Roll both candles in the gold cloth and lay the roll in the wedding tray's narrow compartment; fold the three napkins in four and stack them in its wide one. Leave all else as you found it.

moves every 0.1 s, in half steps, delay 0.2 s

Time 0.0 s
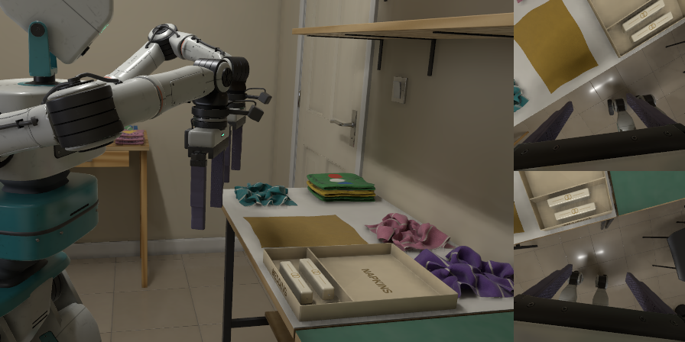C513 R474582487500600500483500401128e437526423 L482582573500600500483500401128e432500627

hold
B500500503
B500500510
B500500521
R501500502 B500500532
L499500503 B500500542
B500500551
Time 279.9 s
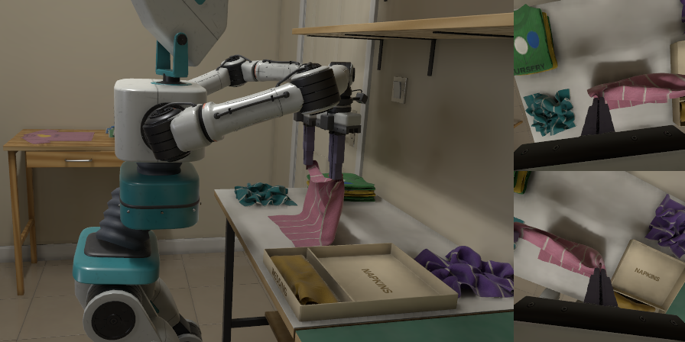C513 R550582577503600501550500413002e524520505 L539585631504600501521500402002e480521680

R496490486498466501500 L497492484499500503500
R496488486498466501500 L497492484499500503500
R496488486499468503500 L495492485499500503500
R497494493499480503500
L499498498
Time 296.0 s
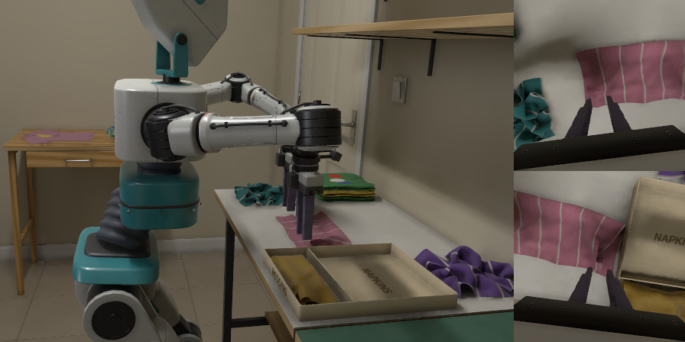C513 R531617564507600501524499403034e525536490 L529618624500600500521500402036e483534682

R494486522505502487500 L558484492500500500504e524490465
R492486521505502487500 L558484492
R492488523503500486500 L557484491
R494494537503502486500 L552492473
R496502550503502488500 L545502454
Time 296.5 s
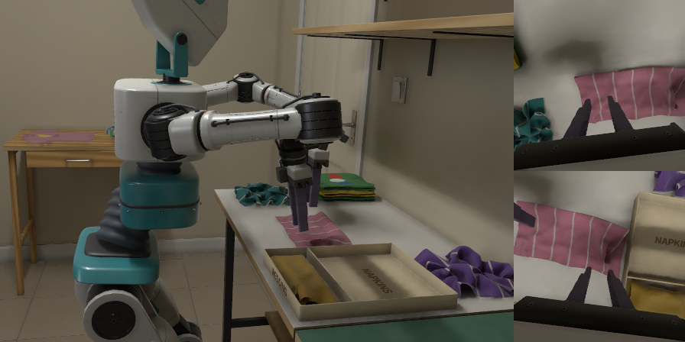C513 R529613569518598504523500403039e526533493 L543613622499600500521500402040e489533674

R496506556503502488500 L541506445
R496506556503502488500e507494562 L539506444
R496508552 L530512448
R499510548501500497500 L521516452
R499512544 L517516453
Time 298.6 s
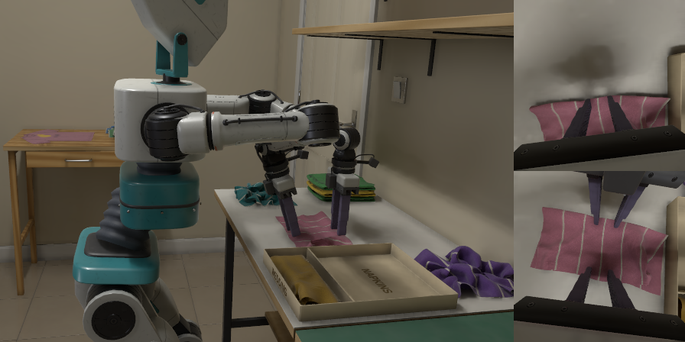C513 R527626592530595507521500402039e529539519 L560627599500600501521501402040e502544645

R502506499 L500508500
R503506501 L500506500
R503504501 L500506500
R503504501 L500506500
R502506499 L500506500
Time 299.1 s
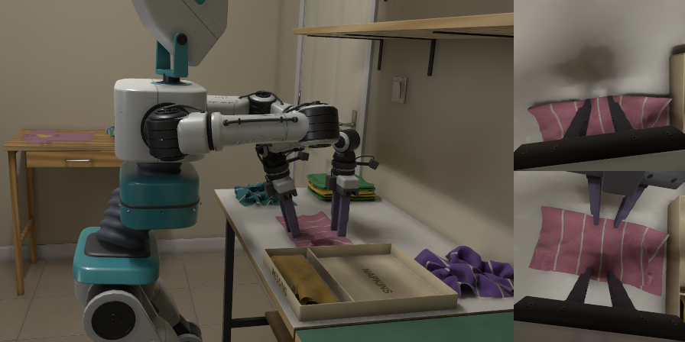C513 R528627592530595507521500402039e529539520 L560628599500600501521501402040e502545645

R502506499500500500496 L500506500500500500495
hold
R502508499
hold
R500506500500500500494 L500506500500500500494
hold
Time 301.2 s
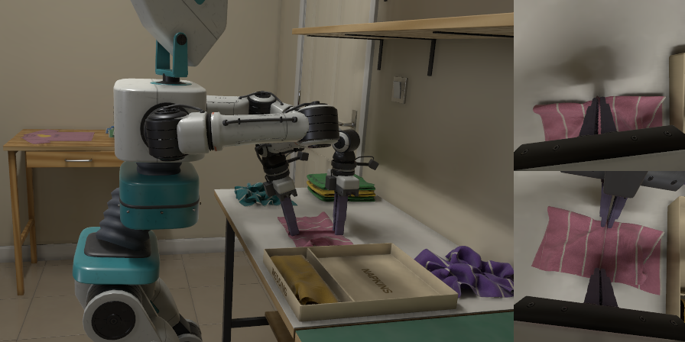C513 R528627592531595507521500402002e529540520 L560628599500600501521500402006e502545644

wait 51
R504498498499500503500 L500506500498500501500
R509490500 L500504500
R517490504501500493500
R521496504503500486500
R515504504502500490500
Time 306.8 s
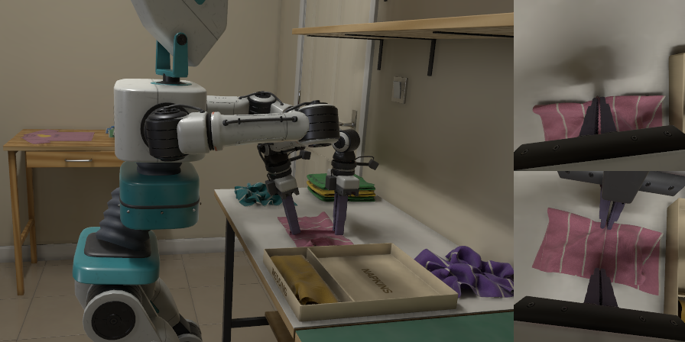C513 R529626593530595507521500402002e529539519 L560628599500600500521500402006e502545645

R507510501
hold
R500504500
hold
hold
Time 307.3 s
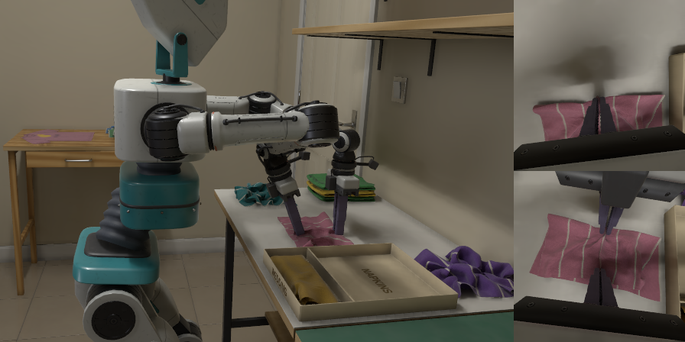C513 R532627593536593508521500402002e529539520 L560628599500600500521500402006e502545645

hold
R500498500500500500510 L500502500
R500496500
R501496502501500497500
R501494502501500497515 L501500502
R497494499
R493496499500500500512 L500500500500500500495
R493496499
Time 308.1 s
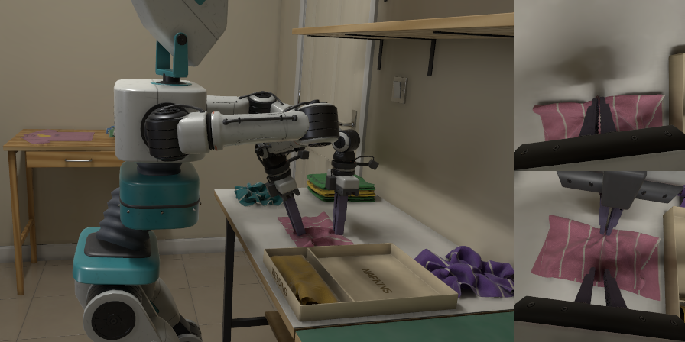C513 R532626593537593508521500402024e529539520 L560628599500600500521500402005e502545645

R494496501
R491500500499500503500
R487504499498500505504
R486506497498500505500
R486504497500500504500
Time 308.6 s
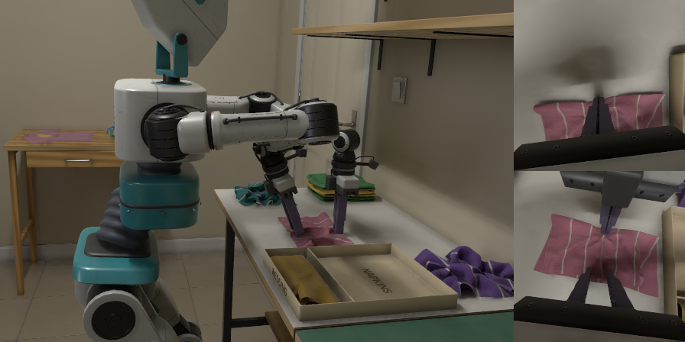C513 R530625593536593508521500402036e529538520 L560628599500600500521500402002e502545645

R490502498
R497502499
hold
hold
R504504498
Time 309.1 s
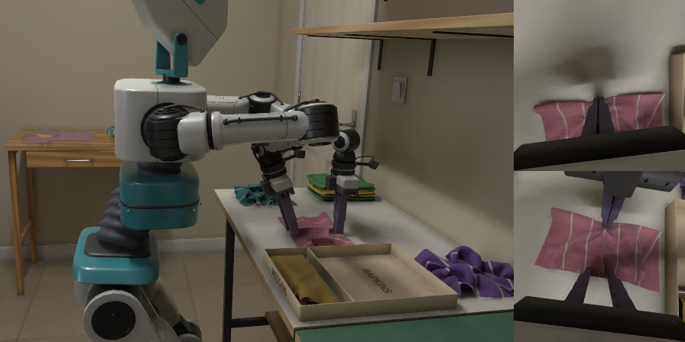C513 R527626593534594508521500402040e529539520 L560628599500600500521500402002e502545645

R506506498
hold
hold
hold
hold
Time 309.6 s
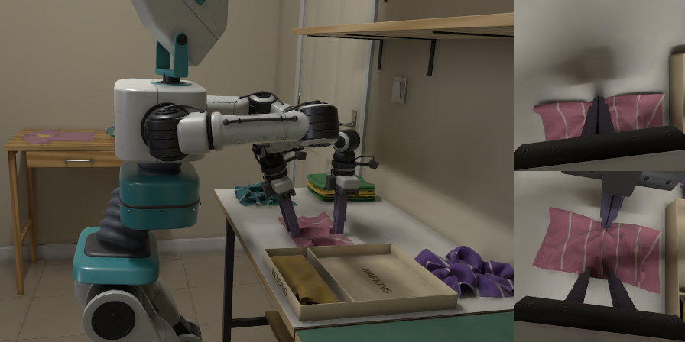C513 R528626592534594507521500402040e529539520 L560628599500600500521500402002e502545645

R503502501
hold
R500502500
R500502500
hold
R500502500498500501493
R500504500
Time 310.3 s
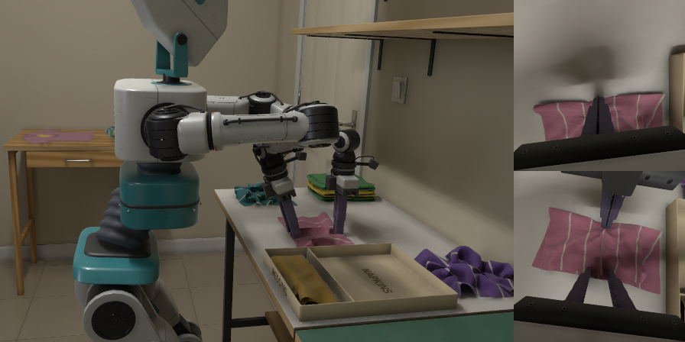C513 R528627592534594507521500402040e529539520 L560628599500600500521500402002e502545645

hold
R500504500500500500504
hold
R502504499
R502504499500500500494
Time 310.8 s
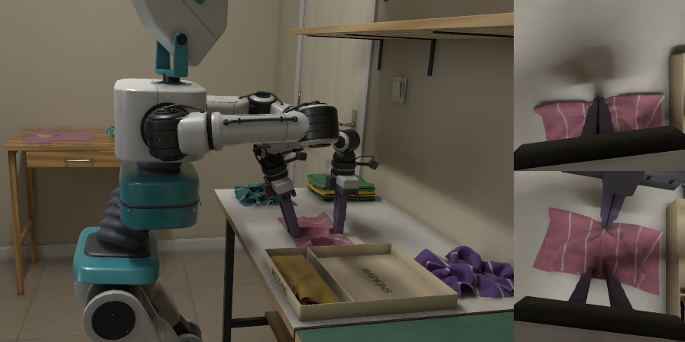C513 R528627592533594507521500402034e529539520 L560628599500600500521500402002e502545645

hold
hold
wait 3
R500506500500500500494
hold
hold
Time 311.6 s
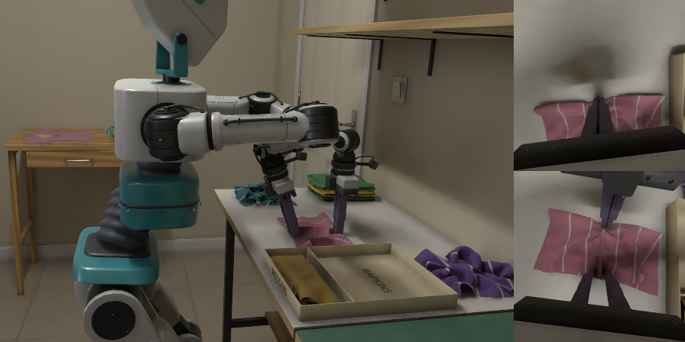C513 R528627592533594507521500402023e529540520 L560628599500600500521500402002e502545645

R500504500
R500504500500500500494
hold
R499506498
hold
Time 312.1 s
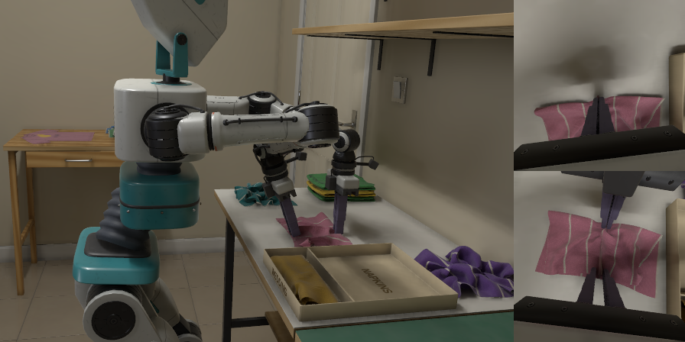C513 R528627592534594507521500402017e529540520 L560628599500600500521500402002e502545645

R500506500498500501494
hold
hold
hold
R499506498501500502497
R499506498501500502504
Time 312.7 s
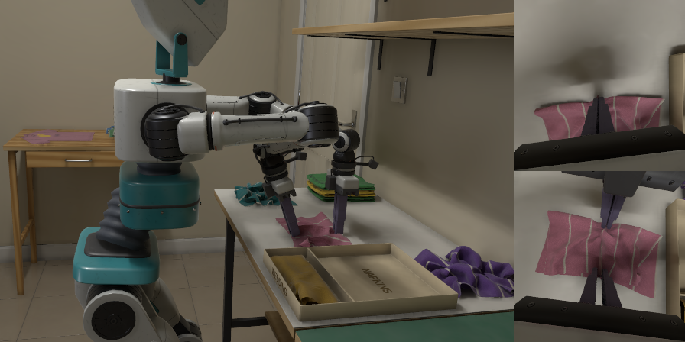C513 R528627592534594507521499402011e529539521 L560628599500600500521500402002e502545645

hold
R500506500500500500490
hold
hold
hold
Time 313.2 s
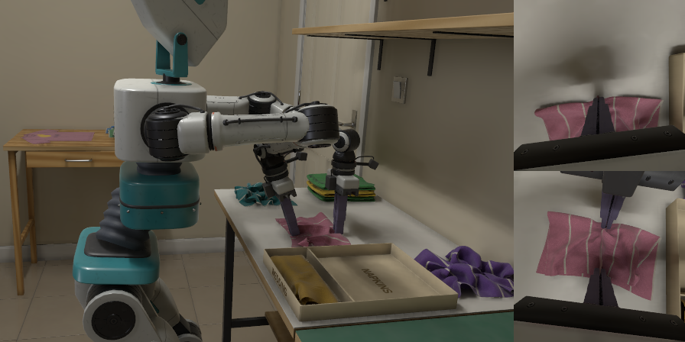C513 R528627592534594507521500402003e529540520 L560628599500600500521500402002e502545645

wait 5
R500492500 L500488500
R500480500 L500476500
R500472500 L500470500
R499472498 L498470501
R500470500 L500472500
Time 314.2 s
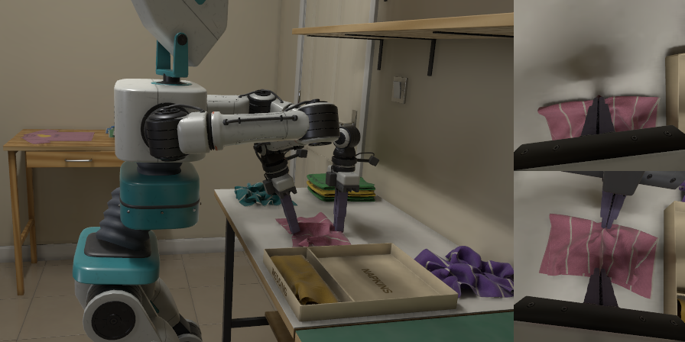C513 R528624593533594507521500402003e529538520 L560625599500600500521500402002e502544645

R500468500 L500470500
R500456500499498498500 L497456499501502497500
R500442500500498496500 L497440499501500493500
R497434499499500494500 L498434501503500492500e491454510
R498434501502500495500 L500434500501500493500
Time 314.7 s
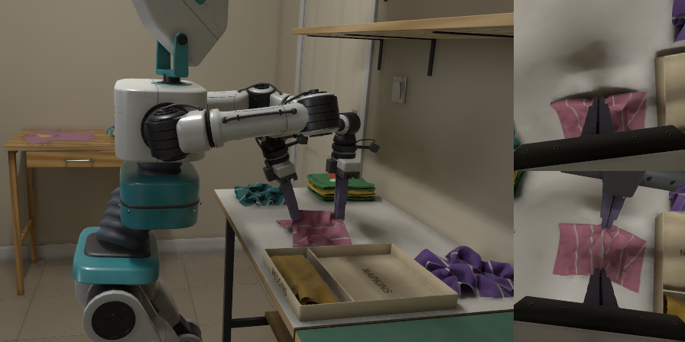C513 R528612592535593508522500402003e528531518 L559612599503600500521500402002e501537648

R500436500502500495500 L500436500501500493500
R499436498500500496500 L498436501501500493500
R497434499499500494500 L498434501501500493500
R498436501501500493500 L497436499501500493500
R491448500 L490448498502500495500e488464503
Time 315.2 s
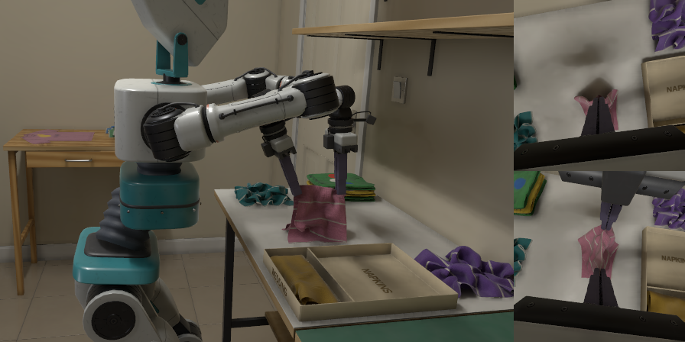C513 R528596592539592509522500402003e526523516 L559596599509600502521500402002e499529650

R483460496 L483462496
R479466496499500498500 L479466496502500499500
R481470495 L481468495
R488482497501500497500 L488482497499500498500
L496494500
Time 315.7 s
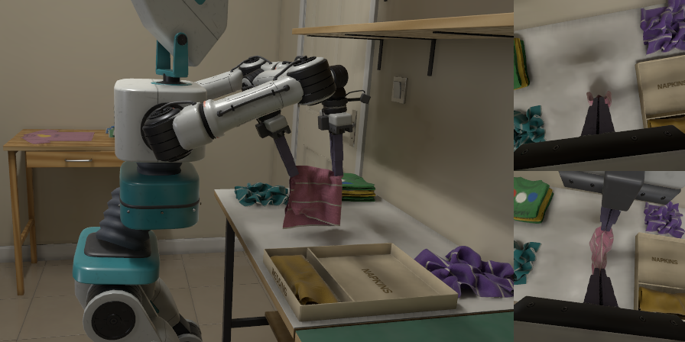C513 R524583592542590509522499402003e523516516 L555584598513599503521500402002e496520651

L500500500
hold
hold
hold
hold
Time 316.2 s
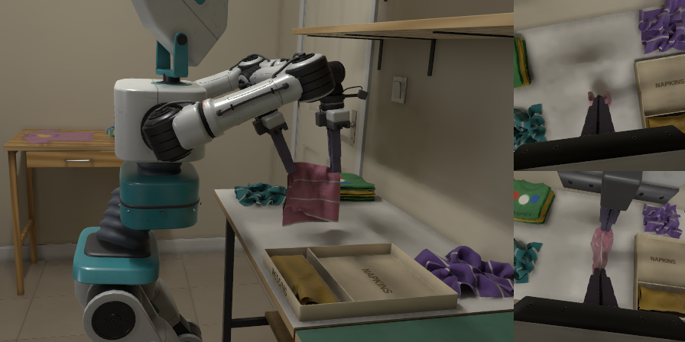C513 R523582591543590509522500402003e523514516 L554582598514599503521500402002e495519652

hold
hold
hold
hold
hold
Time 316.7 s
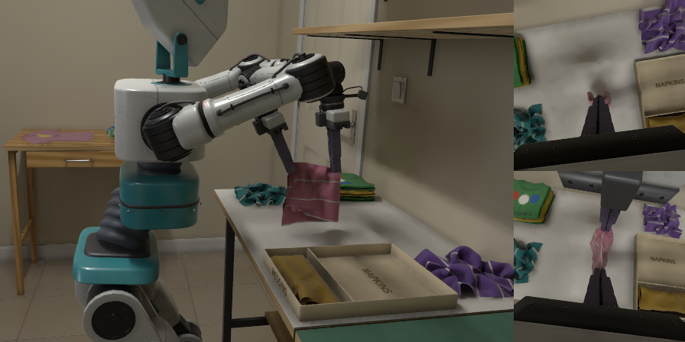C513 R523582591543590509522500402003e523515516 L554582598514599503521500402002e495519652

hold
hold
hold
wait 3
R497482499 L497484499
R496464500500502500500 L496468500
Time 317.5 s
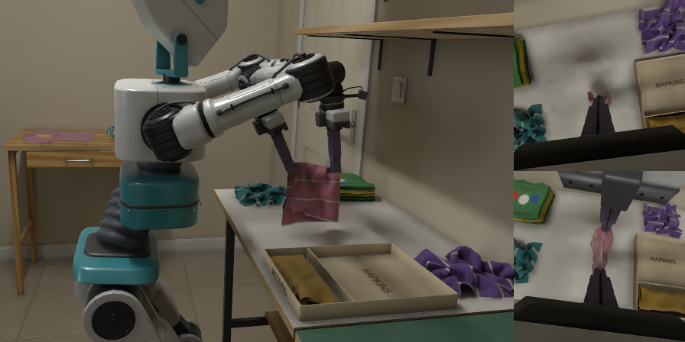C513 R523582591543590509522500402003e523515516 L554582598514599503521500402002e495519652

R494458501 L493460499
R494462501 L495466498503500501500
R497478499 L497478499
hold
R500500500
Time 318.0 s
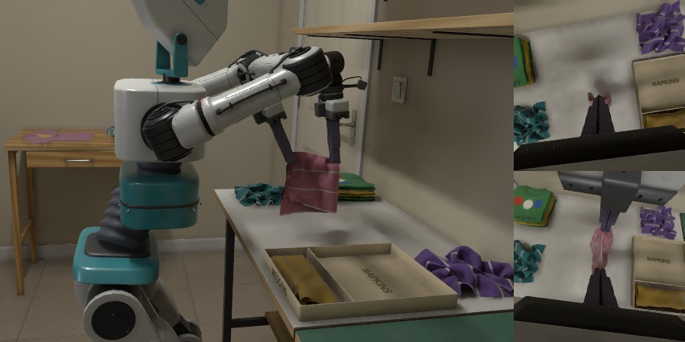C513 R522574591543590509521500402003e521511515 L553575598514599503521500402002e494516651

hold
hold
hold
hold
B500500499
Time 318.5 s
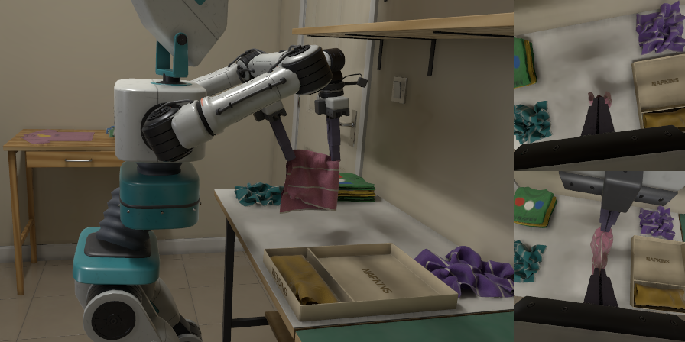C513 R522573591543590509521500402003e521510515 L553574598513599504521501402002e494515651

B501500492
B502500480
R502500499501500502500 L501500497 B504500467
B505500454
R501500497 L501500497 B506500444
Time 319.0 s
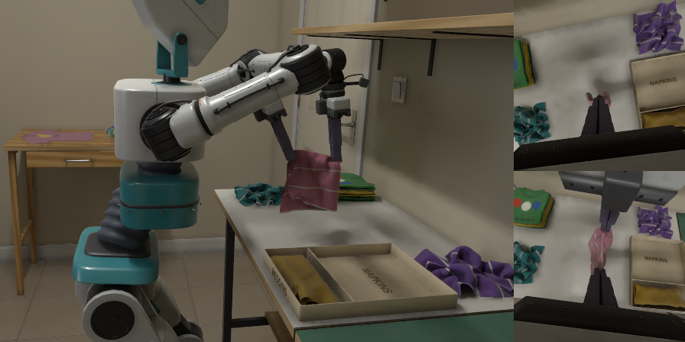C513 R523573589543590508518500402003e520510513 L554574595513599503518501402002e496516649

B507499436
L499500498 B508499430
B509499426
L499500498 B509500424
B508500426
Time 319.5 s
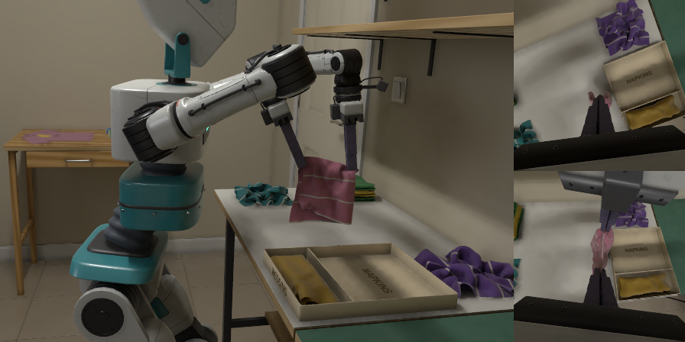C513 R529573564543590498494500400003e505511489 L560574563514599500494501400002e520516627

B507500430
B507499437
B506499446
B505500456
L501500502 B504500468
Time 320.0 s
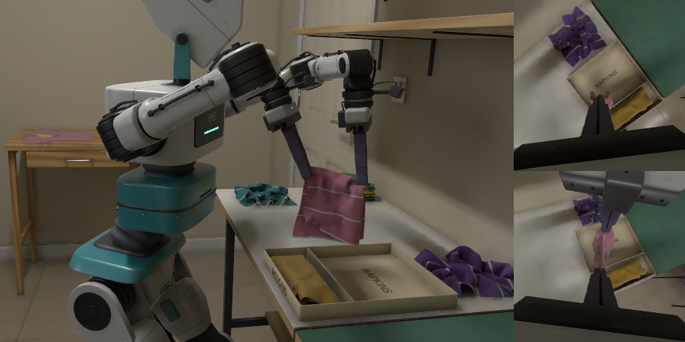C513 R528573541541590487470500405003e489511475 L558574531513599497470501405002e533515606

B502500481
R501500502 L501500502498500501500
L502500504
hold
L500500500
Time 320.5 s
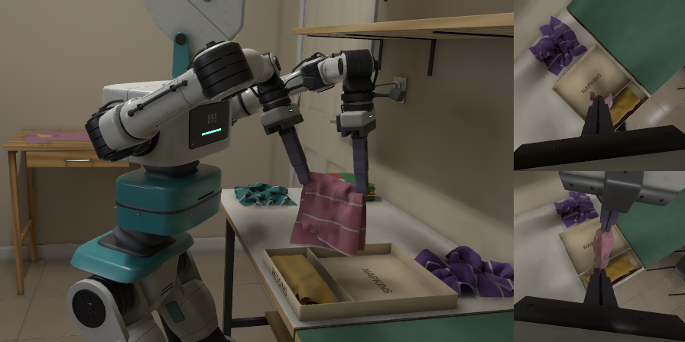C513 R526573530540590483460500408003e481511469 L555574517513599495460501408002e538516595

R500500500
hold
hold
hold
hold
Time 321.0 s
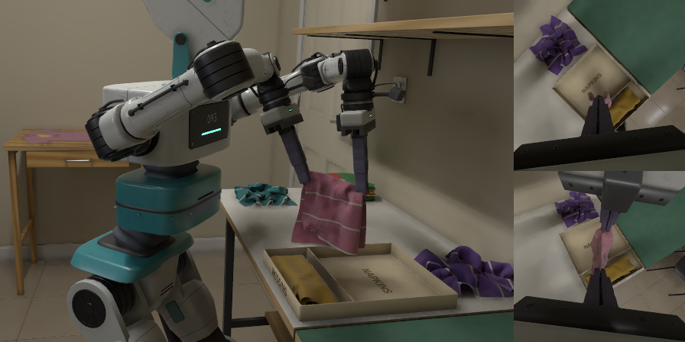C513 R526573531540590483460500408003e481511469 L555574518513599495460500408002e538516596

hold
hold
hold
hold
hold
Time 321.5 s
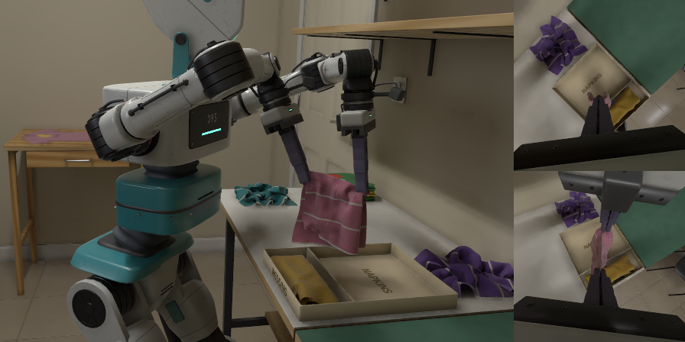C513 R526573531540590483460500408003e481511469 L556574518513599495460500408002e538516596

hold
hold
hold
hold
R510500487494494501500 L511500495494492501500
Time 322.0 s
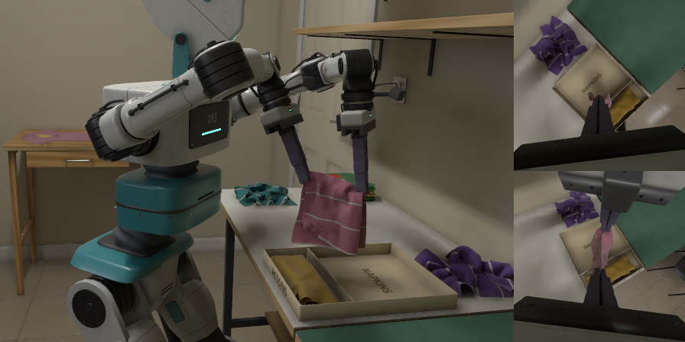C513 R526573531540590483460500408003e481511469 L556574518513599495460500408002e538516596

R519502474486486502500 L522502490486486502500
R524502470482482503500 L528502490482484503500
R525500472482482503500 L528502490481484502500
R524500470483484501500 L528500488483482501500
R524502470483484501500 L528500488483482501500
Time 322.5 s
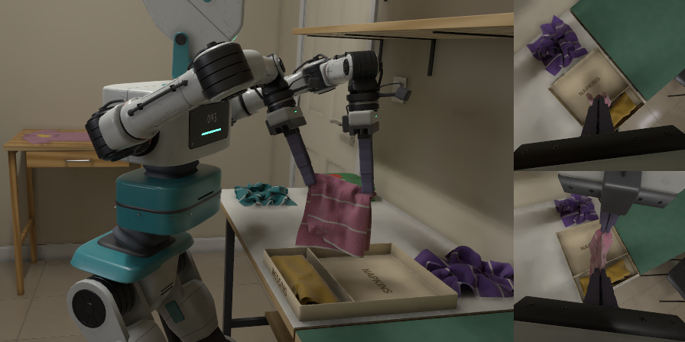C513 R530573527540589479469492405003e481511469 L559574517512599488468492405002e540517599

R524502470484484503500 L528500488483484501500
R525500472484484503500 L528500490481484502500
R523500473483482501500 L528500490482482503500
R522500471481482502500 L528502490484482503500
R524500470482482503500 L530502489483484501500
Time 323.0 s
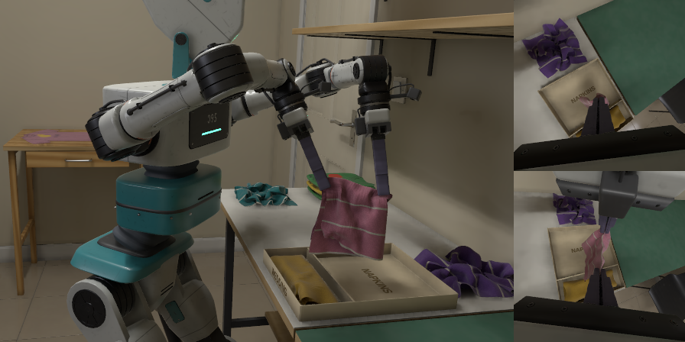C513 R537574518542586471486475404003e480512467 L568574513514595472486474404002e543521605

R527500471483482501500 L530500489483484501500e505504517
R531506465484482498500 L530504485482480499500
R534512457483480496500 L532510479483478496500
R537514454483478496500 L535514476483478496500
R538512453482476495500 L535514476483478496500
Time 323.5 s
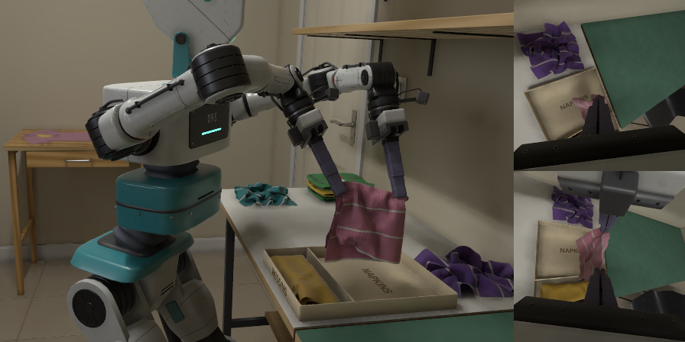C513 R544574510546582465501461408003e480512466 L575575510518590461501461408002e544523609

R538512453484476494500 L536512478482476495500
R536514456485480496500 L534514479485478496500
R530522468490488498500 L529524481489488500500
R524532481496498502500 L523532483494498502500
R520536485499502503500 L521536484497504503500
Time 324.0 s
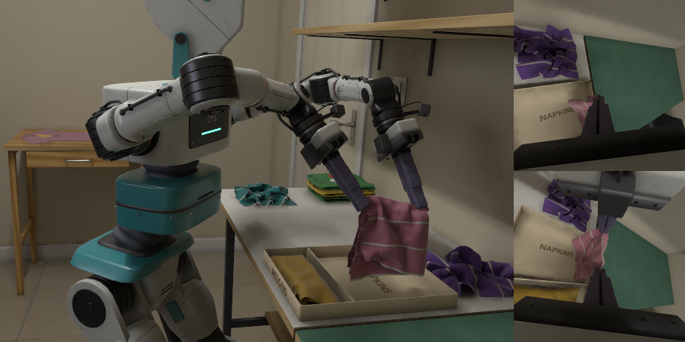C513 R554578497557574464517447417003e476516459 L585579504531583453518447417002e545526608

R519534488499502503500 L518534486500504504500
R511520491 L511520491e498510486
Le498496494
R498498501500500500500 L500498500
hold
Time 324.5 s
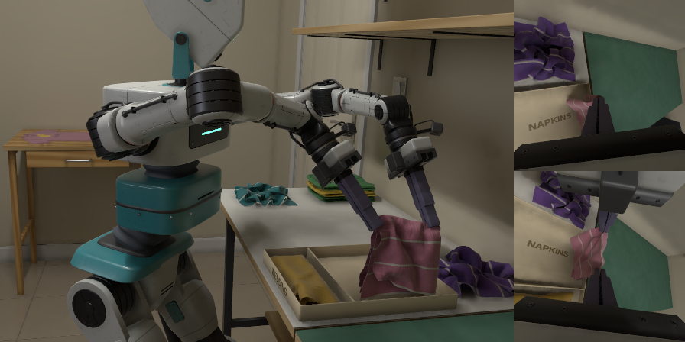C513 R559586493556574463519445418003e478521459 L590587500527583451519446418002e546533604

hold
hold
R500500500
hold
hold
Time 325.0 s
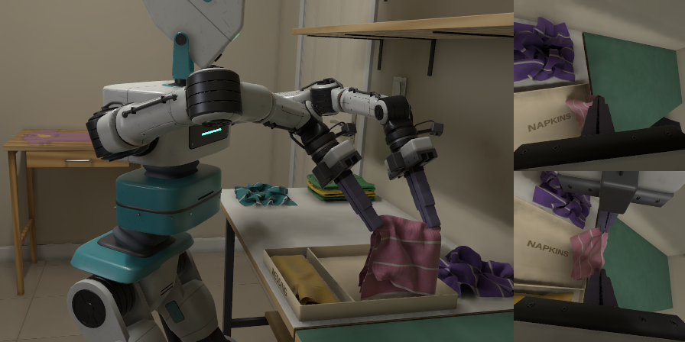C513 R559586493556574463519445418003e478521459 L590587500528583451519446418002e546532604

hold
hold
hold
hold
hold
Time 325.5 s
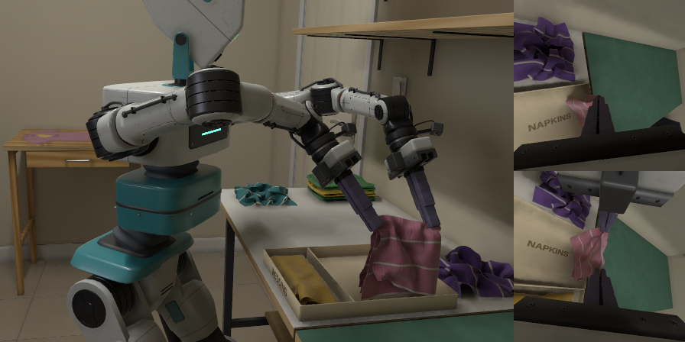C513 R559586493556574463519445418003e478521459 L590587500528583451519446418002e546532604

hold
hold
hold
hold
hold
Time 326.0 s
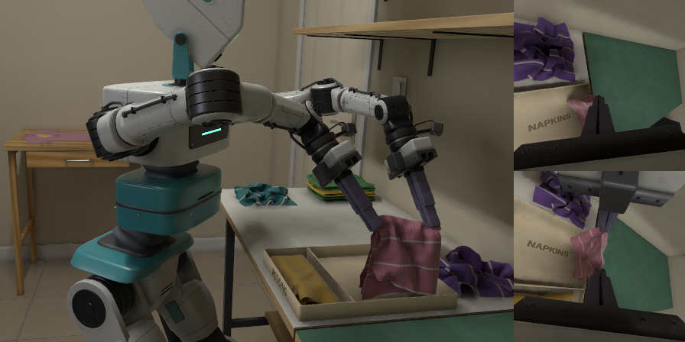C513 R559586493556574463519445418003e478521459 L590587500528583451519446418002e546532604

R501510502500502504500 L501510502498502505500
R502520504499504507500 L500522504497506508500
R502526506499504507500 L501528506497506508500
R501524508498504505500 L501522506499504507500
R497516514 L497514514500502504500
